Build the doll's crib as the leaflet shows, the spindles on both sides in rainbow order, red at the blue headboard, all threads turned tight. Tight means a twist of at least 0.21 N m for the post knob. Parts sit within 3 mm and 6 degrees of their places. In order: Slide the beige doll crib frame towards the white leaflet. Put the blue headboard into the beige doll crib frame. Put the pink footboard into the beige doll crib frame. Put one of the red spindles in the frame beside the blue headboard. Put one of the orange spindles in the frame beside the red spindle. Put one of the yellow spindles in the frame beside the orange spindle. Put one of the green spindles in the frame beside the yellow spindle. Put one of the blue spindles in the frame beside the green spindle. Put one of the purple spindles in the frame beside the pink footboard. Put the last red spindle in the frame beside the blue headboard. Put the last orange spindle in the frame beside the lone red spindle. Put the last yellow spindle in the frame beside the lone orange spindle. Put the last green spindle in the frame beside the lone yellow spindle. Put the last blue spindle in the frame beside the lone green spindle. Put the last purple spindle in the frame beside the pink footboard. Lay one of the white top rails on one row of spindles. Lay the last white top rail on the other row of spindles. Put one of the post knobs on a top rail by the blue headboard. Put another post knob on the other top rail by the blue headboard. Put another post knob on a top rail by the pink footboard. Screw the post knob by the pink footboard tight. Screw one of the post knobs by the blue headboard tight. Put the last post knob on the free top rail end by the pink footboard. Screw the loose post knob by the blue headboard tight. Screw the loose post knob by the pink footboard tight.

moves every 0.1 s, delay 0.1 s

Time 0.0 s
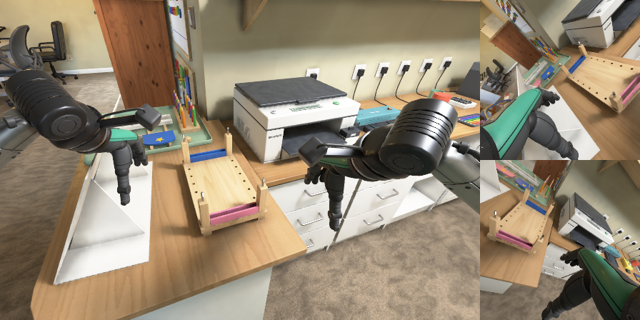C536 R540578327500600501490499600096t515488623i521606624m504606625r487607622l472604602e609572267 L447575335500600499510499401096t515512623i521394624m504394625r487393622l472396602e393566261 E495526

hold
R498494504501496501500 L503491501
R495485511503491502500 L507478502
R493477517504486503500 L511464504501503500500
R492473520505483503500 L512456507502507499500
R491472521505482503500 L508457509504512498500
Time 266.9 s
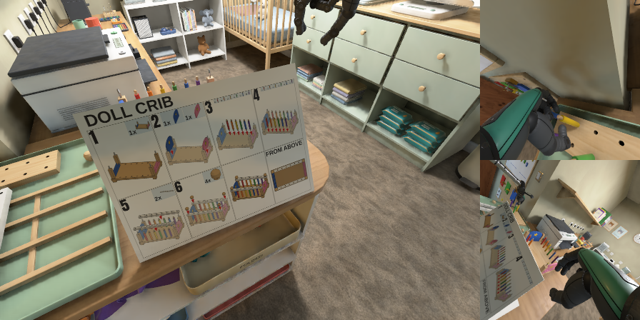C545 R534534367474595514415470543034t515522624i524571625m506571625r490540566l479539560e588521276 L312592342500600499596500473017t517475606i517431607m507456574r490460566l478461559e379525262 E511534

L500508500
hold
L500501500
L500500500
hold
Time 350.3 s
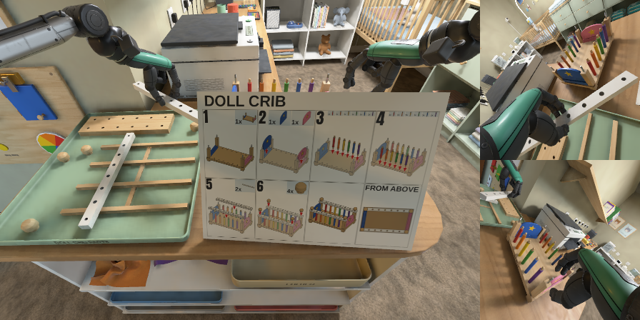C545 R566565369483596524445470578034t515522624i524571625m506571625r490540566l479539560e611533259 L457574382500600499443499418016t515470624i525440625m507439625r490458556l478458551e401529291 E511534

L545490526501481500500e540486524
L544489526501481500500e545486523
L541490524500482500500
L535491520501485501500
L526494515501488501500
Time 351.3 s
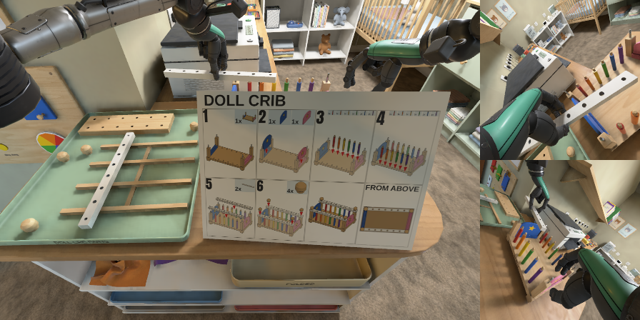C546 R566565369483596524445470578034t515522624i524571625m506571625r490540566l479539560e611532259 L483568398499600500478500402016t515470624i525440625m507439625r490458556l478458551e430523304 E511534

Lt505469488m499514494r499499500
B500499500
B504493500
B511483500
B520470500
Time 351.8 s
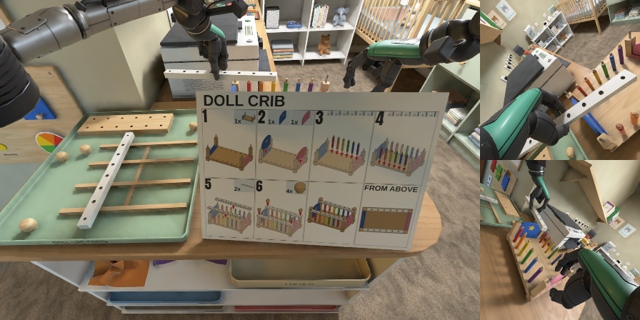C545 R566565369484596525445470578034t515522624i524571625m506571625r490540566l479539560e612533259 L483567398500600501478501402016t516470624i525439625m507439625r489457556l478458551e431523305 E511534

B526460500
B530453500
B531452500
B529455500
B525462501
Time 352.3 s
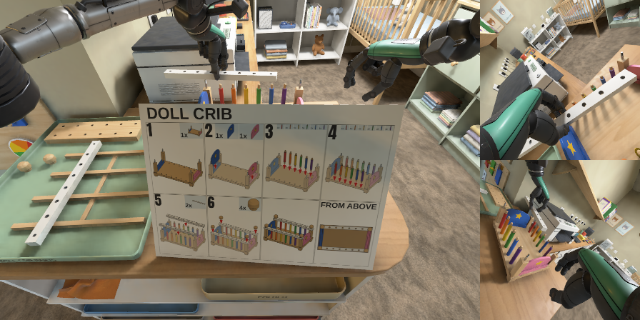C546 R566565369483595524446470578034t515522624i524571625m506571625r490540566l479539560e610532258 L483568398499600500478500402016t516470624i525439625m507439625r489457556l478458551e429522304 E511534

B518471500
B511483500
hold
L496498498500500499500
hold
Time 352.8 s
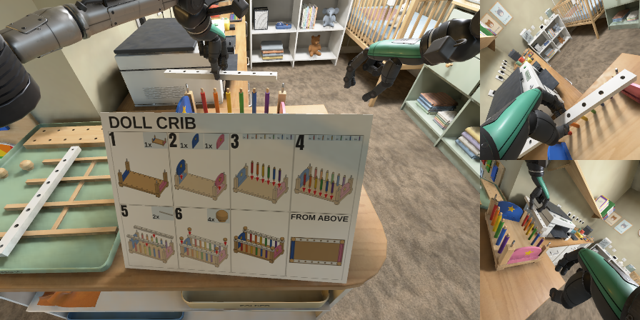C545 R566565369483596524445470578034t515522624i524571625m506571625r490540566l479539560e611533259 L483568398500600500478500402016t516470624i525439625m507439625r489457556l478458551e430523304 E511534

hold
hold
L511501506500496500500
L518503511500492500500
L523506513500490500500
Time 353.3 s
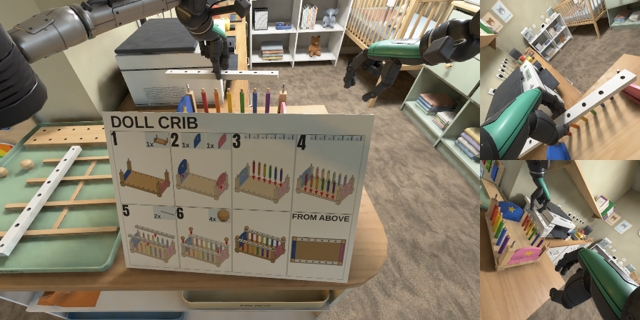C545 R566565369483596524445470578034t515522624i524571625m506571625r490540566l479539560e611532259 L486568400500600500483500401016t516470624i525439625m507439625r489457556l478458551e436523305 E511534

L522508512500490500500
L515509508
L506507503501497500500
L499505500
hold
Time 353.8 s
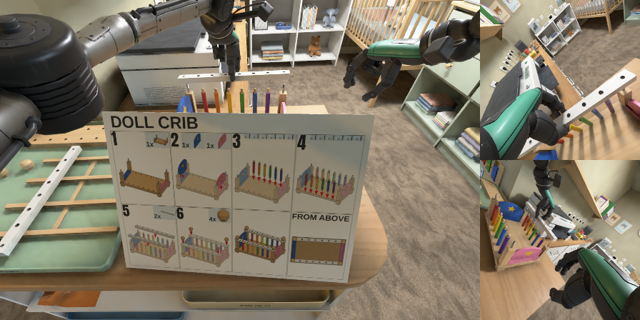C546 R566565369483596524445470578034t515522624i524571625m506571625r490540566l479539560e611532259 L492572403500600500493500400016t516470624i525439625m507439625r489457556l478458551e446526306 E511534

L499501500
hold
hold
hold
hold
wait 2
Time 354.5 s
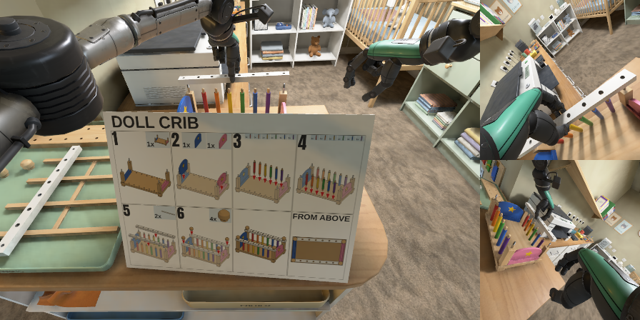C545 R566565369483596524445470578034t515522624i524571625m506571625r490540566l479539560e611532259 L492573404500600500493500400016t516470624i525439625m507439625r489457556l478458551e446526306 E511534

L503502502500500503500
L506504503500500505500
L506504502
hold
hold
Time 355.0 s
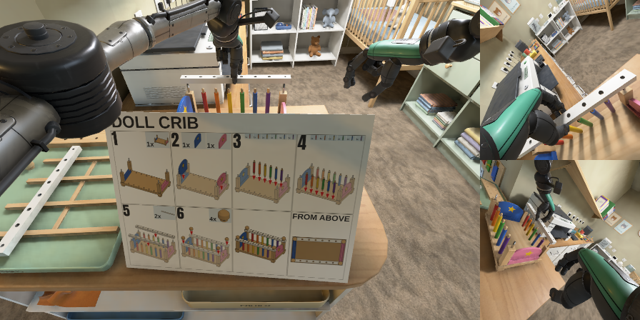C546 R566565369483596524445470578034t515522624i524571625m506571625r490540566l479539560e610532259 L493574405495600500493500400016t516470624i525439625m507439625r489457556l478458551e452527306 E511534

hold
hold
L501500500500499500500
L501501500
L500502500
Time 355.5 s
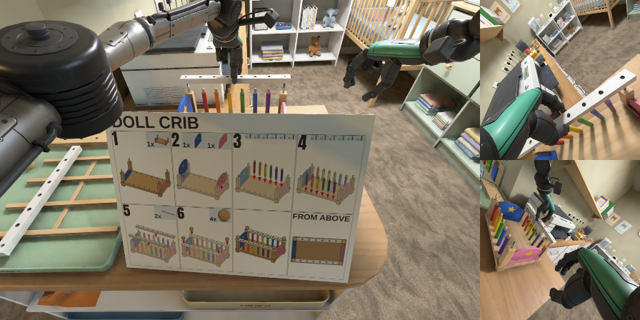C545 R566565369483596524445470578034t515522624i524571625m506571625r490540566l479539560e611532259 L494574405495600500493500400016t516470624i525439625m507439625r489457556l478458551e453527306 E511534

L499502500
L499502500
L500503499
L501504499
L500504499
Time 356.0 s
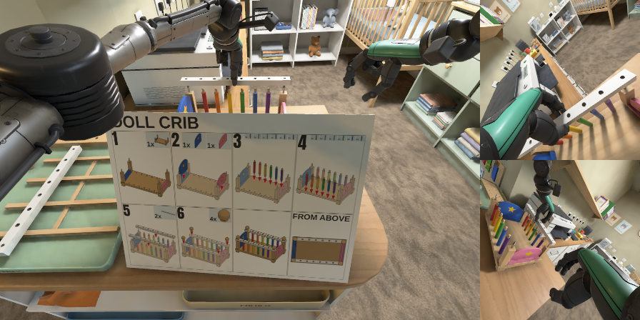C545 R566565369483596524445470578034t515522624i524571625m506571625r490540566l479539560e611532259 L494576405495600500493500400016t516470624i525439625m507439625r489457556l478458551e452528306 E511534

L500503500
L500502500
L500502500
hold
hold
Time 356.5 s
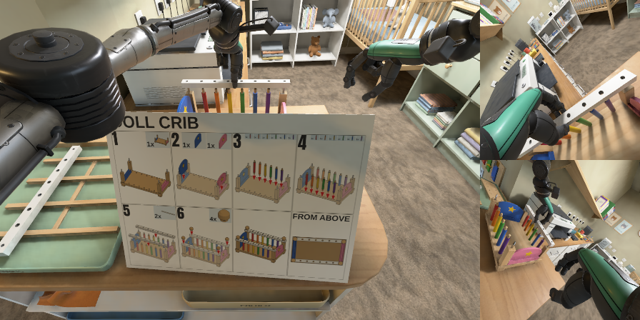C545 R566565369483596524445470578034t515522624i524571625m506571625r490540566l479539560e611532259 L494578405495600500493500400016t516470624i525439625m507439625r489457556l478458551e452529306 E511534

hold
L500501499
L500504499
L500506499
L500506500
L500506500
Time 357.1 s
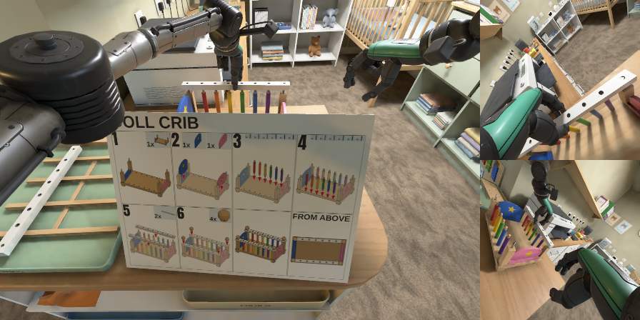C546 R566565369483596524445470578034t515522624i524571625m506571625r490540566l479539560e611532259 L494580405495600500494499400016t516470624i525439625m507439625r489457556l478458551e452530306 E511534

L500506499
L500505499
L499505500
L500504500
L500502499
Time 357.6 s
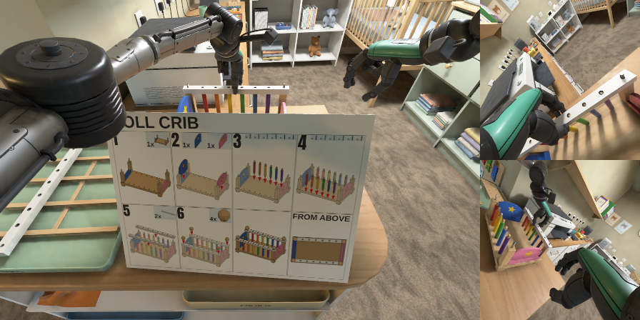C545 R566565369483596524445470578034t515522624i524571625m506571625r490540566l479539560e611532259 L494583405495600500493500400016t516470624i525439625m507439626r489457556l478458551e452531306 E511534

hold
L500502500
hold
hold
hold
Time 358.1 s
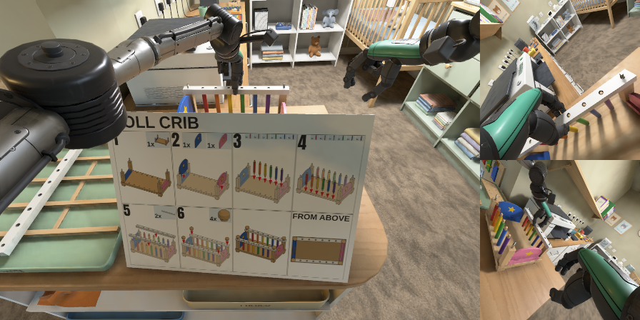C545 R566565369483595524445470578034t515522624i524571625m506571625r490540566l479539560e611533259 L494583405496600500493500400017t516470624i525438625m507438626r489457556l478458551e452531306 E511534

Lt503477492i497512496m498512495
Lt501492498i499504499m499504499
Lt500501500i500499500m500499500
Lm501499500
Lt500501500i500498500m501498500
Lt500502500i500498500m500498500
Lt500505500i500495500m500494500r500501501l500501501
Lt500510500i500490500m499489499r500502504
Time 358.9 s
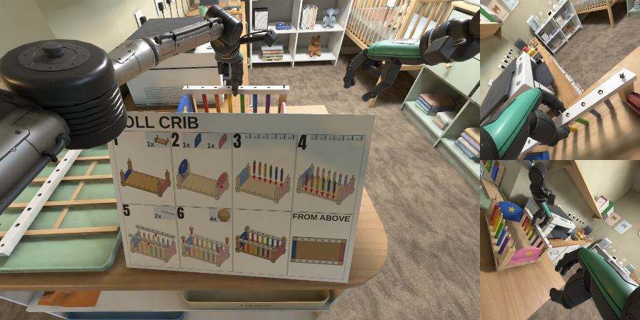C545 R566565369483596524445470578034t515522624i524571625m506571625r490540566l479539560e611532259 L494584405495600500493500400025t516474624i525435625m507434626r490458556l478459551e452532306 E511534

Li499490500m499490499r500501503l500501504
Lt499505500r500501507l501501503
Lt499501500l501501506
Ll501501504
Lr500500502l501500504
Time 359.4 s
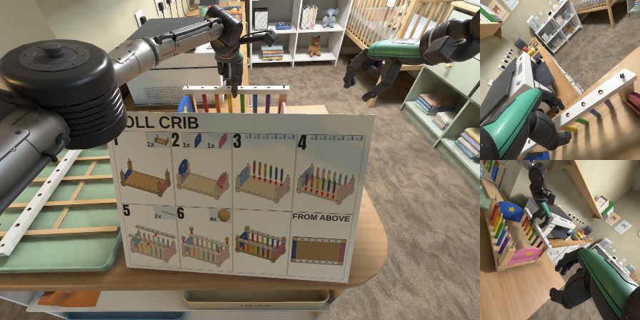C545 R566565369483595524445470578034t515522624i524571625m506571625r490540566l479539560e611532259 L494584405495600500494500400043t515482624i524425626m507424625r490460565l479461558e452532306 E511534

L500499499
Lr500500501
hold
L499495500
L496478498500501500500
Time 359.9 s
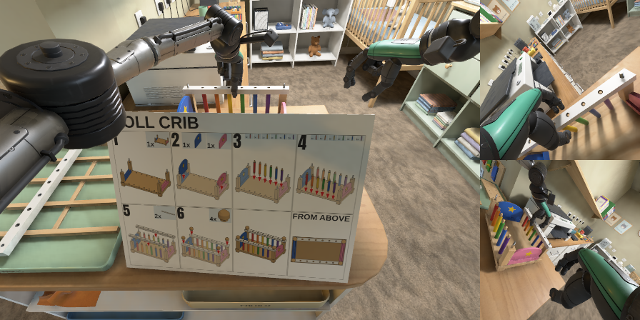C546 R566565369483596524445470578034t515522624i524571625m506571625r490540566l479539560e611532259 L493582405495600500493500400043t515482624i524425626m507424625r490460566l479461559e452531306 E511534

L491462495500503500500e482478499
L477466487500508500500
L463483478500513500500
L453495472499515500500
L451497471499517499500
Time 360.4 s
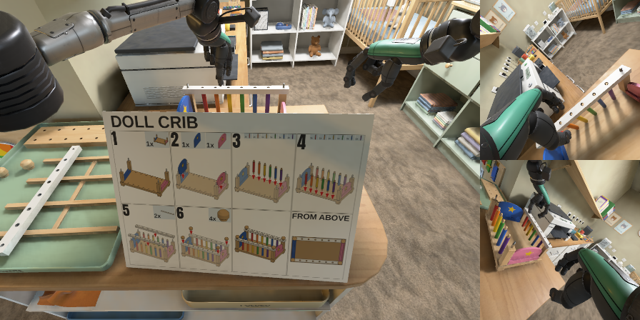C546 R566565369483595524445470578034t515522624i524571625m506571625r490540566l479539560e611532259 L481571397495600501478500402043t515482624i524425626m507424625r490460566l479461559e428523304 E511534

L450497470499518499500
L450497470499518500500e443503473
L450498470499517500500
L450499470499517500500
L449502470498518500500
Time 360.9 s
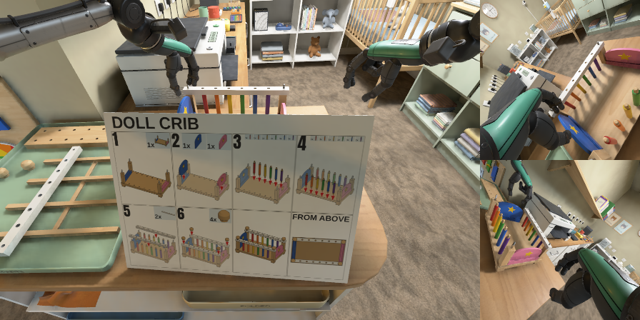C545 R566566369483595524445470578034t515522624i524571625m506571625r490540566l479539560e611533259 L456571382496600502451500413043t515482624i524425626m507424625r490460566l479461559e400526290 E511534

L449504470498518500500
L449506470498517500500
L449509470499517500500
L450510471499517500500
L450511470499518500500
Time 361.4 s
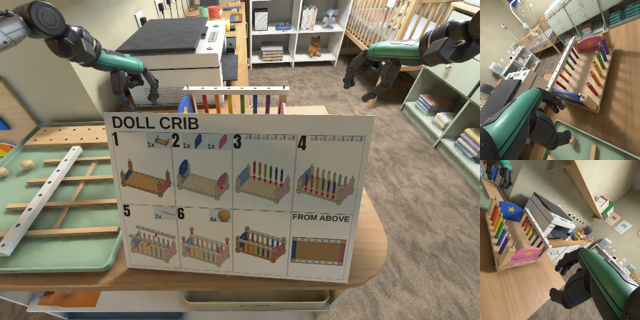C545 R566566369483595524445470578034t515522624i524571625m506571625r490540566l479539560e611533259 L432574367497600502427499432043t515482624i524425626m507424625r490460566l479461559e384532274 E511534

L450511471499518500500
L449512471498517500500
L450512470498517500500
L450511470499517500500
L450511470499517500500
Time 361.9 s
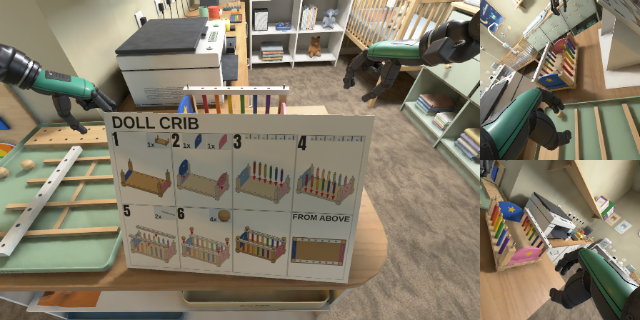C545 R566566369483595524445470578034t515522624i524571625m506571625r490540566l479539560e611533259 L407579352499600501410499457043t515482624i524425626m507424625r490460566l479461559e378534262 E511534

L450511470499517500500
L450512470498518500500
L451511470498518500500
L453513471498517501500
L455516473499515501500
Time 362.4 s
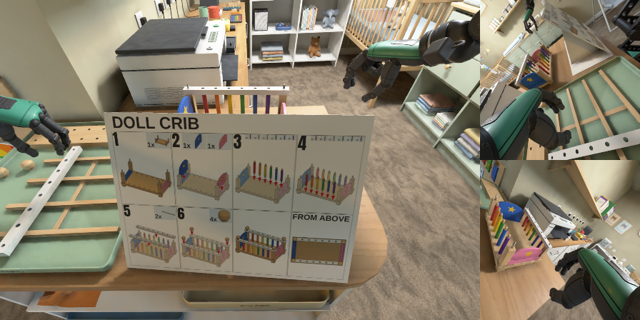C545 R566566369483595524445470578034t515522624i524571625m506571625r490540566l479539560e611533259 L381585336500600501401500488043t515482624i524425626m507424625r490460566l479461559e376535257 E511534

L466522480499511501500
L479526488499507500500
L492524495
L497517498
L500509500500500501500
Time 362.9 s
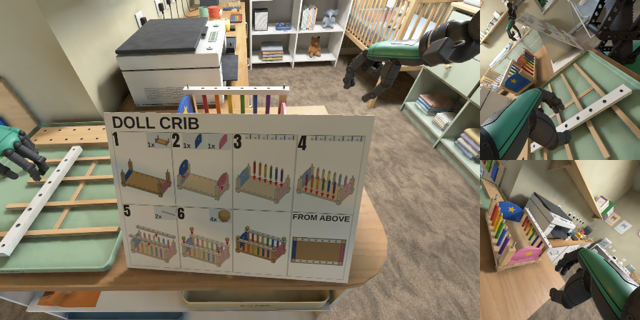C545 R566566369483596524445470578034t515522624i524571625m506571625r490540566l479539560e611533259 L374594332500600500400500496043t515482624i524425626m507424625r490460566l479461559e376537258 E511534

L500504500
hold
hold
L503509500500501500500
L506519501
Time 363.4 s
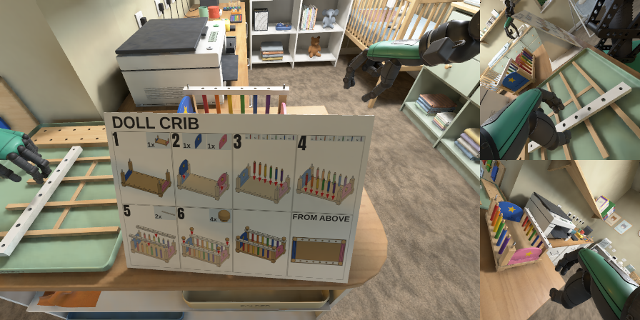C545 R566565369483595524445470578034t515522624i524571625m506571625r490540566l479539560e611533259 L374597332500600500400500497043t515482624i524425626m507424625r490460566l479461559e376537259 E511534

L506525501
L503524501
L500518500
L500512499
hold
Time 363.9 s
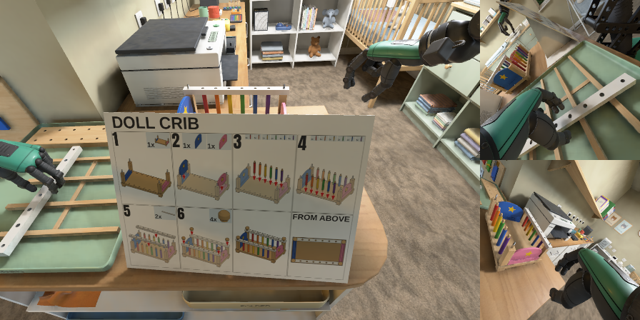C545 R566566369483596524445470578034t515522624i524571625m506571625r490540566l479539560e611533259 L376607332500600500400500497043t515482624i524425626m507424625r490460566l479461559e377539260 E511534

L500502500
hold
L500500500
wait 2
Lt500495500i500505500m500505500
hold
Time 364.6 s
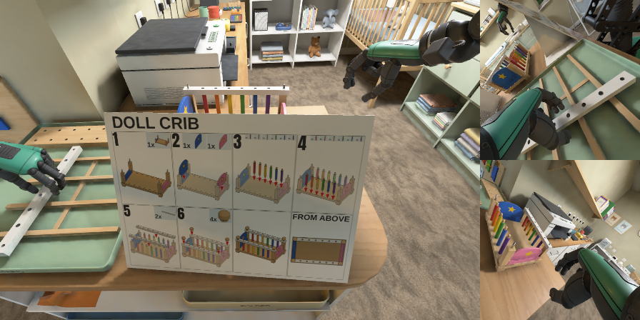C545 R566566369483595524445470578034t515522624i524571625m506571625r490540566l479539560e611533259 L375608332500600500400500497040t515481624i524426626m506425625r490460566l479461559e377539261 E511534

Lt500495500i500506500m500505500
Lt500496500i500506500m500505500
Lt500496500i500506500m500505500
Lt500496500i500506500m500505500
Lt500496500i500506500m500505500
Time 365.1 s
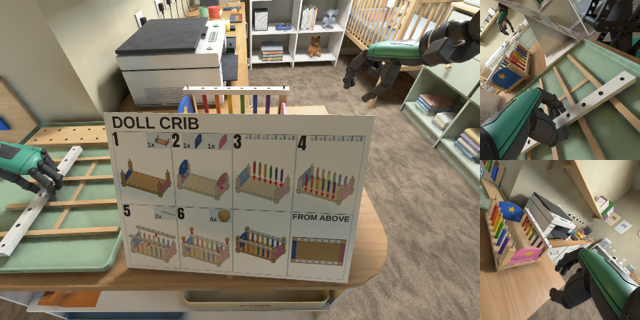C545 R566566369483596524445470578034t515522624i524571625m506571625r490540566l479539560e611533259 L375608332500600500400500497024t515474624i524436626m506434625r490460566l479461559e377539261 E511534

Lt500495500i500506500m500505500
Lt500498500i500501500m500505500
Lt500500499m500502500
Lt501487497i499508498m500504498r500500499l500500499
Lt502476492i498514495m499509495r500500497l500500497
Lt503468487i497517493m499513493
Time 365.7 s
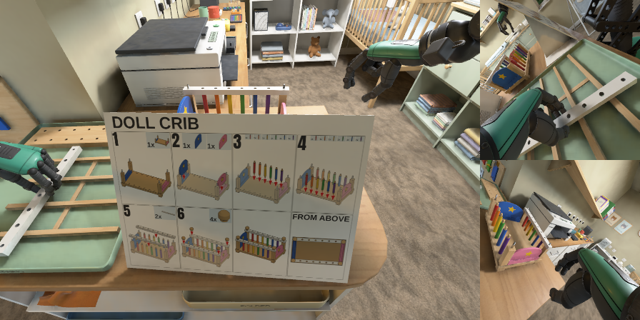C545 R566566369483596524445470578034t515522624i524571625m506571625r490540566l479539560e611533259 L375608332500600500400500497018t515471624i524439626m507438625r490460565l479461559e377539261 E511534

Lr500500497l501500497
Li497517494m499514494r500500497
Lt504470488l501499498
Lr500500497l500500498
hold
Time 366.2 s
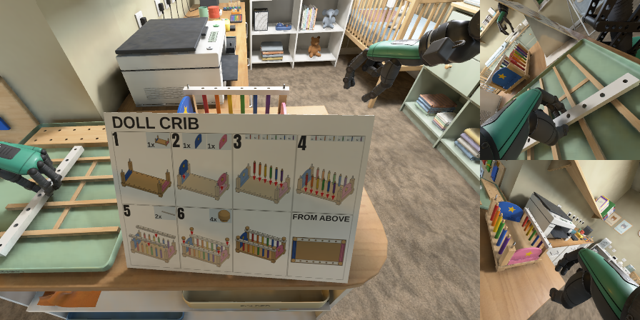C545 R566566369483595524445470578034t515522624i524571625m506571625r490540566l479539560e611533259 L375608332500600500400500497016t514470624i525440626m506439625r490460561l479460555e377539261 E511534

Lr500499497l500500498
L500499500
L500495500
L500490500t505469488i495517493r500499498l500499499
L500483499
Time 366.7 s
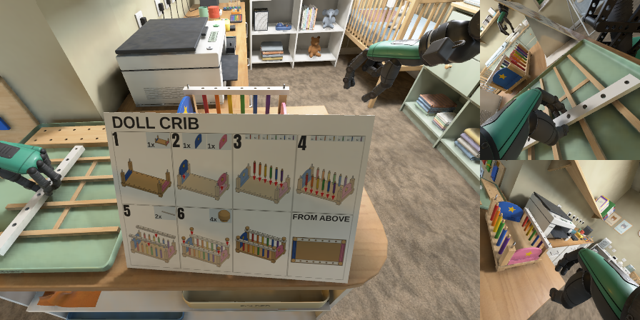C545 R566566369483596524445470578034t515522624i524571625m506571625r490540566l479539560e611533259 L375605332500600500400500497016t514470624i524440626m506439625r490458557l478459552e377539260 E511534

L500480499
L500482500r500498499l500499499
L500488500
L500494500
hold
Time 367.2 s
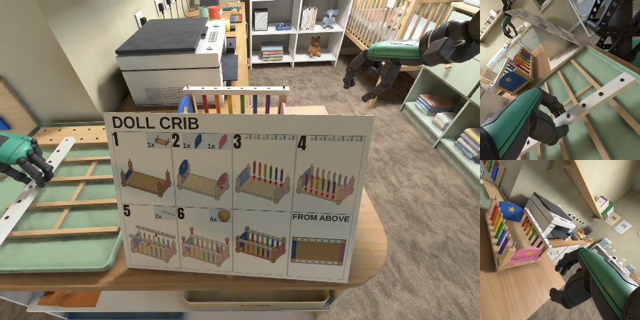C545 R566566369483596524445470578034t515522624i524571625m506571625r490540566l479539560e611533259 L375599332500600500400500497016t515470624i523439626m506439625r490457556l478458551e377537259 E511534

hold
hold
L501485500
L503470500
L511457503500496500500
L520453505500493500500
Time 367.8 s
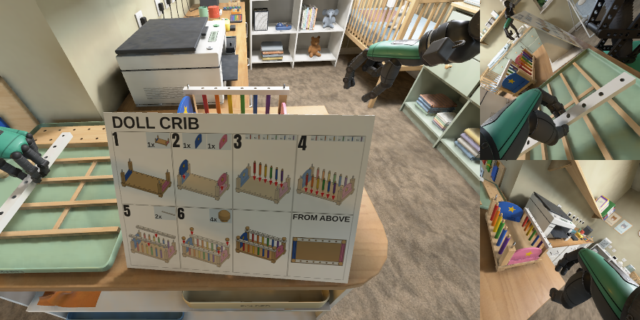C545 R566566369483596524445470578034t515522624i524571625m506571625r490540566l479539560e611533259 L377589333500600500400500495016t515470624i523439626m506439625r490457556l478458551e376536257 E511534

L529453508500489499500
L534455510500488499500
L537457511500487499500
L537457511500487499500
L537457510500487499500
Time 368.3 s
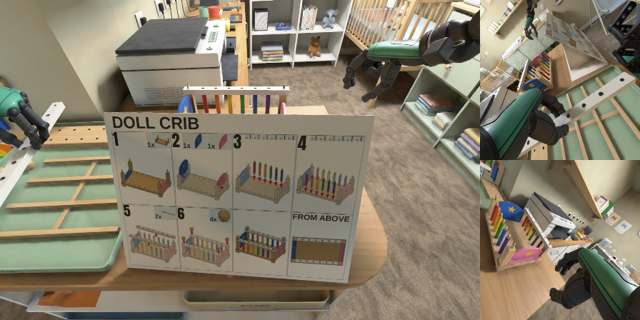C545 R566566369483596524445470578034t515522624i524571625m506571625r490540566l479539560e611533259 L392569337499600500403499477016t515470624i523439626m506439625r490457556l478458551e375534254 E511534

L537456510500487499500
L538457510500486499500
L539458511500486499500
L542463512501485499500
L545468513501484500500e506493516
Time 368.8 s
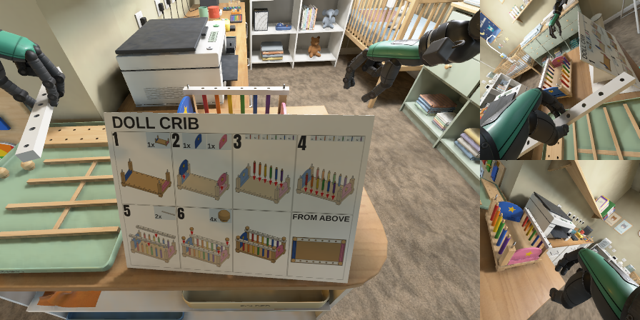C545 R566566369483596524445470578034t515522624i524571625m506571625r490540566l479539560e611533259 L413547343500600500412500453016t515470624i523439626m506439625r490457556l478458551e377532260 E511534

L549477513500483500500e507492517
L551484514500482499500t503470488e508492519
L552494514500481499500e509494519
L553499515500481499500
L553505515500481499500
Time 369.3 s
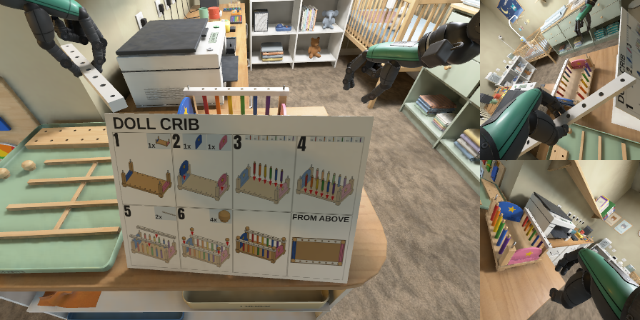C545 R566566369483596524445470578034t515522624i524571625m506571625r490540566l479539560e611533259 L438540350499600499431499427016t514470624i523439626m506439625r490457556l478458551e382528270 E511534

L553510515500481499500
L552517514501482500500
L551522513501482500500
L548527513500483500500e522497525
L547529513500483499500
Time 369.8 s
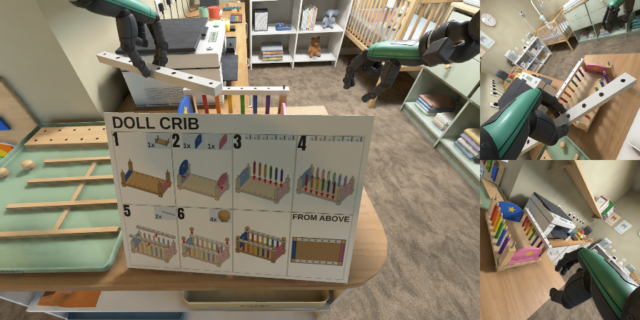C545 R566566369483596524445470578034t515522624i524571625m506571625r490540566l479539560e611533259 L461548357499600500455500411016t514470624i523439626m506439625r490457556l478458551e392527283 E511534

L546530513500483500500
L547530513500483500500
L545529513500483500500
L542528512501484500500
L533527509501488500500e532503518
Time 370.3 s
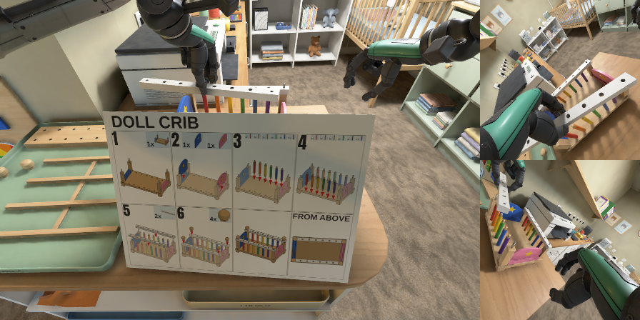C546 R566565369483596524445470578034t515522624i524571625m506571625r490540566l479539560e611532259 L484562364500600499483499402016t514470624i523439626m506439625r490457556l478458551e409527297 E511534

L524524506500491500500e522503511
L511518503
R499500499 L504513501
L499506500
L499503499
